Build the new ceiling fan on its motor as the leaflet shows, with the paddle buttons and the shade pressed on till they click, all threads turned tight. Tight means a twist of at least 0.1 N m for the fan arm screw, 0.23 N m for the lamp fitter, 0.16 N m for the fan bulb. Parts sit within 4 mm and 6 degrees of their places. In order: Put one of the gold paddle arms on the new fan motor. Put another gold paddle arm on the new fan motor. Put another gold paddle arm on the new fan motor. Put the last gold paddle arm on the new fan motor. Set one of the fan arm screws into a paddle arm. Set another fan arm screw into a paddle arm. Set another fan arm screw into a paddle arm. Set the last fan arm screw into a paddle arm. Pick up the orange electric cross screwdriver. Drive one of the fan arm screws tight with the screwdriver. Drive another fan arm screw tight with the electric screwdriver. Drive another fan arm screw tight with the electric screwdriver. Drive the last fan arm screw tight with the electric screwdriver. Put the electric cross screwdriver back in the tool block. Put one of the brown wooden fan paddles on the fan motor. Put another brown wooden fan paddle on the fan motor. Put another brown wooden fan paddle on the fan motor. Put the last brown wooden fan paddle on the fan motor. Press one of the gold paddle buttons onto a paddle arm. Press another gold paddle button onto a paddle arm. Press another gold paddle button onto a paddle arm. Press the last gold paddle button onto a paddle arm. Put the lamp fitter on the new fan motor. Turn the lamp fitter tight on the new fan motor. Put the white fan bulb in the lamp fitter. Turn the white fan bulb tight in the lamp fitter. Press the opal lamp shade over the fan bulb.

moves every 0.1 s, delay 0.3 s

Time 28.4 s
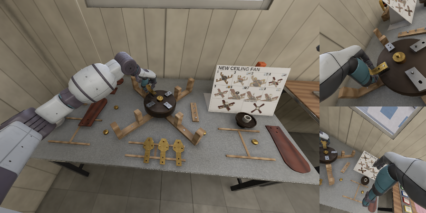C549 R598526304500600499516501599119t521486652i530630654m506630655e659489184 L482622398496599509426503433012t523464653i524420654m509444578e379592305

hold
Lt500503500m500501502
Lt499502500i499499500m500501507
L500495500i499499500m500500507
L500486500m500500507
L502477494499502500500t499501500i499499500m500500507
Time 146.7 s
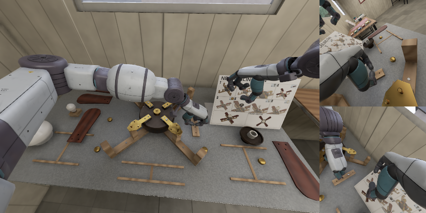C549 R585586344500600500462500592022t524528633i525587635m509554592e668532230 L545629334507600500401507508000t524457633i527429636m509446588e404553333

L440492506499503501500e449497469
L439497506499503501500e452498467
L439502505499503501500e455500465
L440503506499503501500e458499464
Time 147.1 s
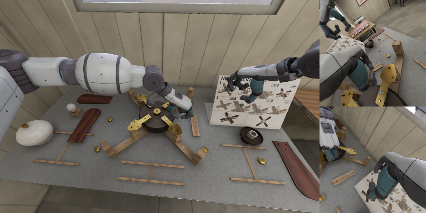C549 R586587344500600500462499592022t524528633i525587635m509554592e668532230 L523617336508600500401508511000t524457633i527429636m509446588e383547324

L444504506e463500465
L451507505499502500500e472503470
L466510504e481503479
L480512502500501501500
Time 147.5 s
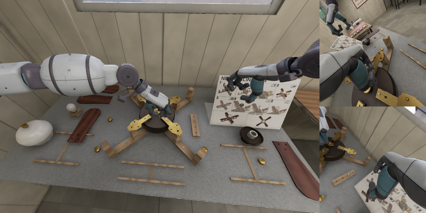C549 R585586344500600501462499592022t524528633i525587635m509554592e668532230 L497617338507600499401507515000t524457633i527429636m509446588e363546308

L491508501
hold
L500501501
hold
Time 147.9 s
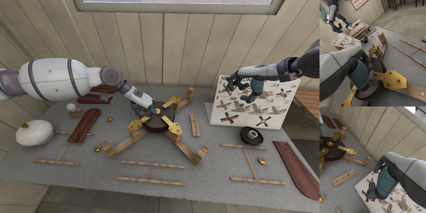C549 R586586344500600500462500592022t524528633i525587635m509554592e668532230 L482620339508600499402508517000t524457633i527429636m509446588e354547298

L500500500
hold
hold
hold
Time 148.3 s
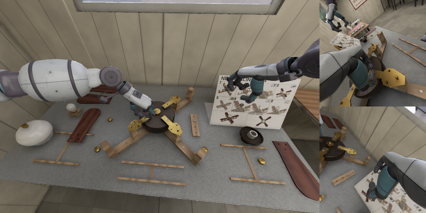C549 R585586344500600500462500592022t524528633i525587635m509554592e668532230 L481621339507600499402507518000t524457633i527429636m509446588e354548298

L501505500
L501509500
L501510500
L501509500
L500506500
hold
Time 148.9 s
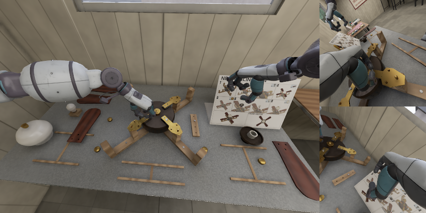C549 R585586344500600500462500592022t524528633i525587635m509554592e668532230 L481623339507600499402507518000t524457633i527429636m509446588e354548298

hold
hold
Lt500499500i500501500
Lt500500499i500501500
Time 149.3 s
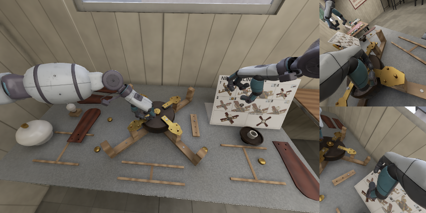C549 R585586344500600500462500592022t524528633i525587635m509554592e668532230 L481625339507600499402507518000t524457633i527429635m509446588e355549299

Lt500501500i500499500
Lt500501500
Lt500501500i500498500
Lt500502500i500498500
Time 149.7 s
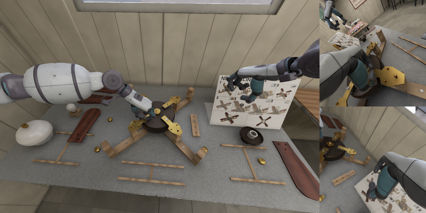C549 R585586344500600500462500592022t524528633i525587635m509554592e668532230 L481625339507600499402507518000t524457633i527429636m509446588e355549299

Lt500505500i499496500
Lt500504500
hold
Li500498499m500500501
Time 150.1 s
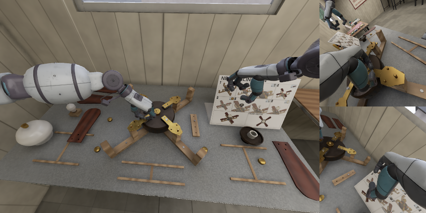C549 R585586344500600500462500592022t524528633i525587635m509554592e668532230 L481625339507600499402507518002t524459633i527427636m509446588e355549299

L500495500t500499500m500500503
L501485500500501500500i500499500m500500504
L510480494500506501500e507492509
L524481483500516502500m500500502e520493523
L538488474500525503500e534499536
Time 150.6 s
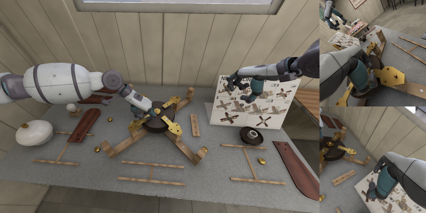C549 R585586344500600500462500592022t524528633i525587635m509554592e668532230 L481625339507600499402507518008t524462633i526423635m509446589e355549299

L548495468501530503500e549503545
L551501466501532503500e557504547
L547504468501531503500e559505543
L535508476501523502500e548506531
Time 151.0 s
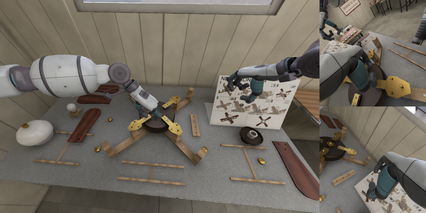C549 R586586344500600500462500592022t524528633i525587635m509554592e668532230 L490618333504600499408505538007t524461633i526422635m509446592e363547307

L519513486501512501500
L506513494500505500500
L500507498
L500502500
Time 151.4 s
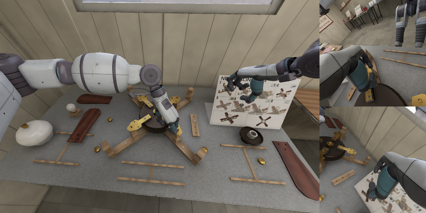C549 R585587344500600500462500592022t524528633i525587635m509554592e668532230 L509619320500600500431500573007t524461633i526422635m509446593e385549324

hold
hold
hold
hold
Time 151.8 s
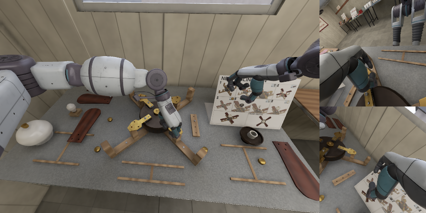C549 R586586344500600500462500592022t524528633i525587635m509554592e668532230 L511623319500600500435500576007t524461633i526422635m509446593e388551326

hold
L499508501
L500516502
L501515503
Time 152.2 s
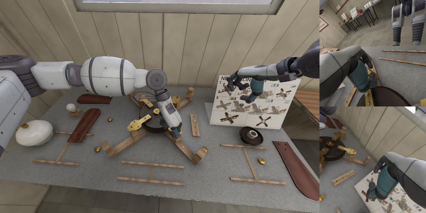C549 R585586344500600500462500592022t524528633i525587635m509554592e668532230 L511623319500600500435500576007t524461633i526422635m509446593e388551326

L502508503
L503503503
L504501502
L503500502
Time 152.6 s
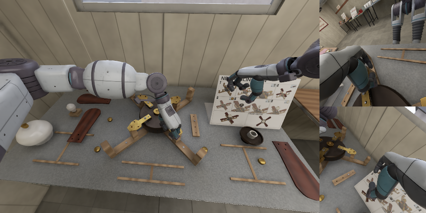C549 R585586344500600500462500592022t524528633i525587635m509554592e668532230 L511627320500600500435500576007t524461633i526422635m509446593e389554326

L501499501
L498495498e498493500
L495490496
L496485497
